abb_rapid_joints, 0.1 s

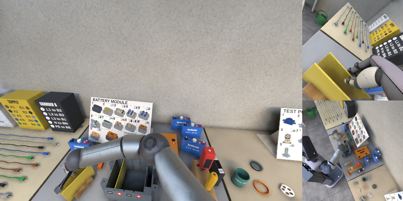R joints 96 -5 66 71 -104 -37 46, 520 227 91, 2 2 -100, 71 70 2, 0, tips 12 34 105, 20 45 106, 5 45 105, -8 34 49. Torso joints 824. Base. Head -18 32. Camera 137 -27 669, 81 -26 -53, -30 -95 0
MoveAbsJ [96.2,-5.4,65.6,70.9,-103.6,-37.3,45.7], vmax, fine, tool0;
g_MoveTo 0.0;
Set_thumb [12.2,33.7,105.2];
Set_index [20.0,44.8,106.0];
Set_middle [5.2,45.1,105.3];
Set_ring [-8.2,34.1,49.2];
Set_torso [823.5];
Set_base [0.0,0.0,0.0];
Set_head [-17.8,31.8];

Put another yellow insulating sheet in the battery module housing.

MoveAbsJ [100.0,-3.2,69.7,73.7,-100.3,-41.5,43.3], vmax, fine, tool0;
Set_thumb [14.2,49.6,98.2];
Set_index [17.8,36.0,102.1];
Set_middle [5.1,38.2,101.4];
Set_ring [-8.2,34.9,48.5];
Set_base [-0.1,0.2,0.0];
